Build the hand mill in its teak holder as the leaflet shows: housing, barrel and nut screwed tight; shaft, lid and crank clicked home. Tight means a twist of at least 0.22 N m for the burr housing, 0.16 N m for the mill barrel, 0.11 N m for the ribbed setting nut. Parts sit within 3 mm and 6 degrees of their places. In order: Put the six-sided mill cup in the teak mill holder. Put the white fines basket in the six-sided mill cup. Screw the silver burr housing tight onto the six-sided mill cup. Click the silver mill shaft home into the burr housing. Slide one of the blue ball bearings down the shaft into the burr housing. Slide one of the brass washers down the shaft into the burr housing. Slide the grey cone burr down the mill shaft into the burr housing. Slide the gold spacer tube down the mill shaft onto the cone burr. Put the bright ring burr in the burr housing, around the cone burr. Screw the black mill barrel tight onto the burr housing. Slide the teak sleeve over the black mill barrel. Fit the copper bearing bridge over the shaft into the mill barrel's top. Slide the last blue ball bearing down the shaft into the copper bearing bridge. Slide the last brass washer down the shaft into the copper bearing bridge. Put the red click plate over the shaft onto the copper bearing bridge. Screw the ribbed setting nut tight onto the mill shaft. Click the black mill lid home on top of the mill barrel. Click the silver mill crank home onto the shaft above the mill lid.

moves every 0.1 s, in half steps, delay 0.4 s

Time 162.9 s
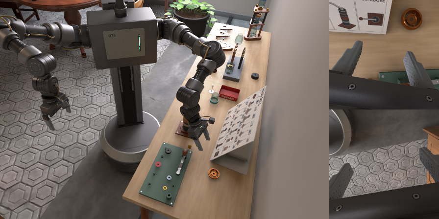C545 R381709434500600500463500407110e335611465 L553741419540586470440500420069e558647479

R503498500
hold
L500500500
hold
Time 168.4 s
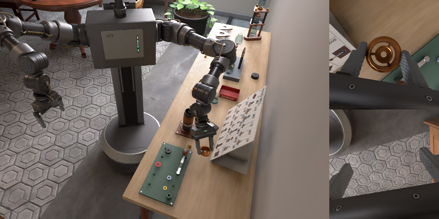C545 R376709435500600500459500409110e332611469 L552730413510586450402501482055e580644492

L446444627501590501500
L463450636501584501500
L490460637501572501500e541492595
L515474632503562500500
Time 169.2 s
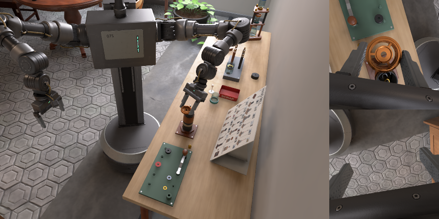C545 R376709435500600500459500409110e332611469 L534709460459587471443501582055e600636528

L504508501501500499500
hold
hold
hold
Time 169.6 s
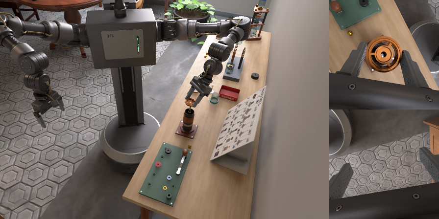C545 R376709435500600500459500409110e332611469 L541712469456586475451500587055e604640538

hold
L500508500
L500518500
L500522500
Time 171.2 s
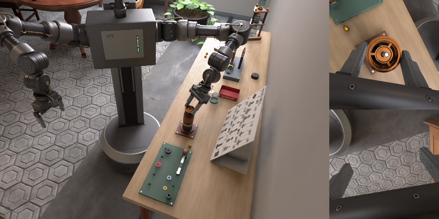C545 R376709435500600500459500409110e332611469 L541726469456587476451500587055e604646535

L500500500
hold
L500500500500500500511
hold
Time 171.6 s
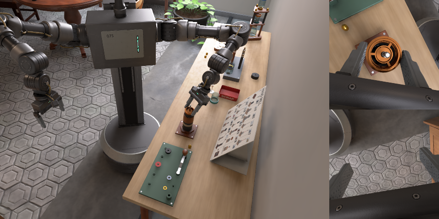C545 R376709435500600500459500409110e332611469 L540727469456587476451500587055e604646535

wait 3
L500500500
L500482500
L500450500
L492436477500496500500
L478450438500488500500
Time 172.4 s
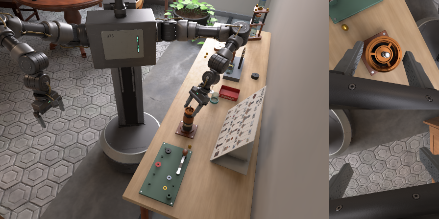C545 R376709435500600500459500409110e332611469 L540727469456587476451500587066e604646535

L464484404500480500500
L458514384500476500500
L457536382500472500468e451498388
L461544384500468500500e445508391
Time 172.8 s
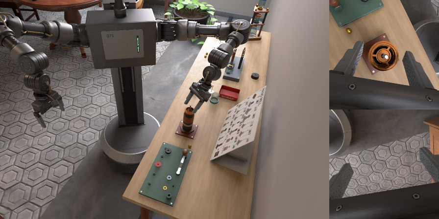C545 R376709436500600500459500409110e332611469 L539718465457586474448500586066e603642532

L461550387500464500500e439514397
L462552388500464500500
L461556387499464499500
L462556388497464500500
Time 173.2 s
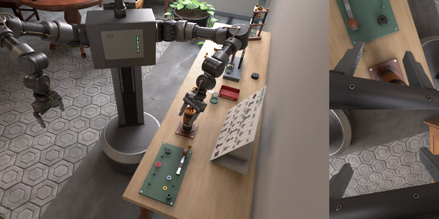C545 R376709435500600500459500409110e332611469 L531723442463587467434500575062e593641511

L462560391497466500500
L464560392497468500500
L465560394499470499500
L466562398500474500500
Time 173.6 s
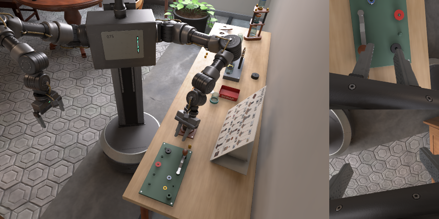C545 R376709435500600500459500409110e332611469 L524733420471587460418500557034e580647492

L469558412500482500500
L476550431499490499500
L485536453
L493522476
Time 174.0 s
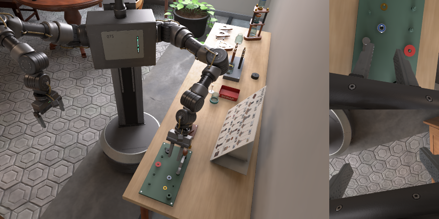C545 R376709435500600500459500409110e332611469 L516746397480587455408499538034e562657477

L500510492
hold
hold
hold
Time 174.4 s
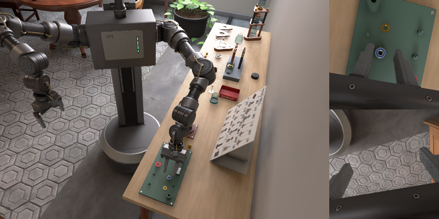C545 R376709435500600500459500409110e332611469 L513752388482587454407500536034e550664471

L500524500
L500548500
L501556501
L501542499
L501524499
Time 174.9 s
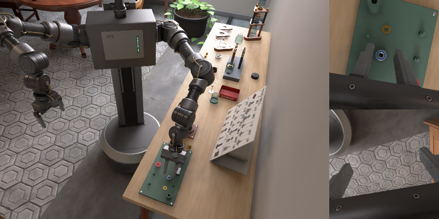C545 R376709435500600500459500409110e332611469 L513753388482587453407500536034e550665471

hold
hold
L500500503499500501480
hold
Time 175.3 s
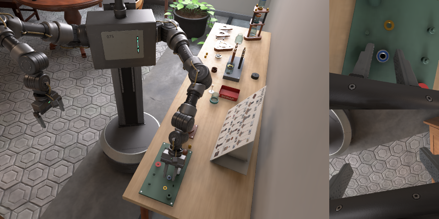C545 R376709435500600500459500409110e332611469 L513762388482587454407500536034e547672471

hold
hold
hold
L499500499500500500493
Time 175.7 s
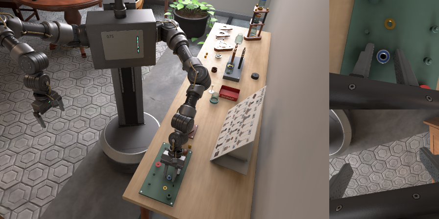C545 R376709435500600500459500409110e332611469 L513763388482586453407500536024e548672471

L500500500500500500504
hold
hold
hold
hold
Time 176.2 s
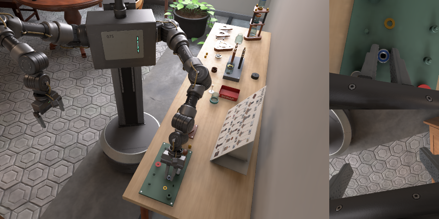C545 R376709435500600500459500409110e332611469 L513763388482586453407500536019e548672471

L501474504500502500500e508472500
L504446510500506500500e523452500
L510414530500514500500
L517410557501520499500
L527404578500526500500
L531410593501532501500
L535422603501536501500
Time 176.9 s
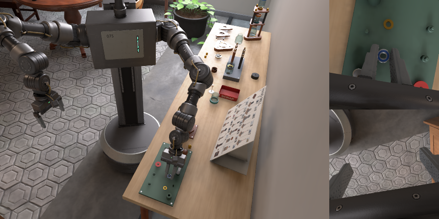C545 R376709435500600500459500409110e332611469 L514756389481586453408500538019e553664472

L535428606503538500500
L538436612501538499500
L536438613500538500500
L538444617501538501500
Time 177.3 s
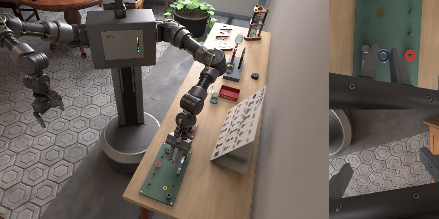C545 R376709435500600500459500409110e332611469 L519738405473586457416500554019e571650483

L541446620503538500500e565464594
L541452620503536500500e558468595
L541454620501534501500e556478602
L539460619501530501500e551490605
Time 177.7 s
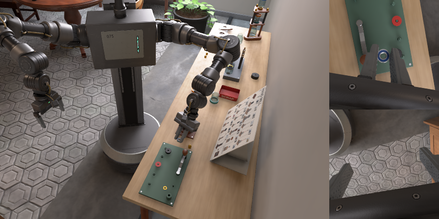C545 R376709435500600500459500409110e332611469 L525726427464586465432501573019e587642500

L539466613500524500500e544498603
L535478598501514499500
L528486576501508499500
L517498545
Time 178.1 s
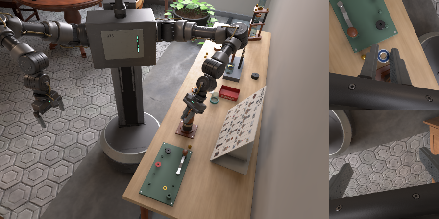C545 R376709435500600500459500409110e332611469 L533716450456586475451500587019e598637520

L508502520
hold
hold
hold
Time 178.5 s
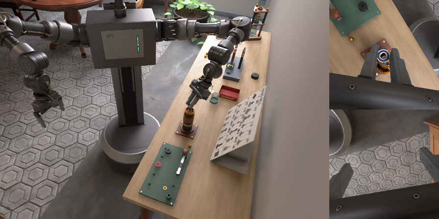C545 R376709435500600500459500409110e332611469 L539712468455586479459501591019e603639536

hold
L500504500
L500508500501500501500
L500514500
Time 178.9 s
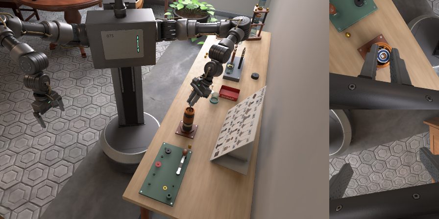C545 R376709435500600500459500409110e332611469 L540713469455587479459500591019e603639536

L500518500
L501522501
L501524501
L500528500
L500530500
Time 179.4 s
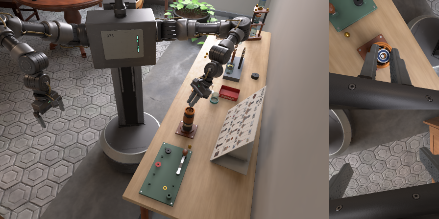C545 R376709435500600500459500409110e332611469 L540715469454586480459500591019e603640535

L501526501
hold
hold
L501518501
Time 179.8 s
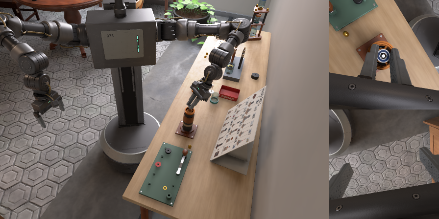C545 R376709435500600500459500409110e332611469 L540718469454586479459500591020e603642535

L501518501
L501518501501500499510
L501518501501500499507
hold
hold
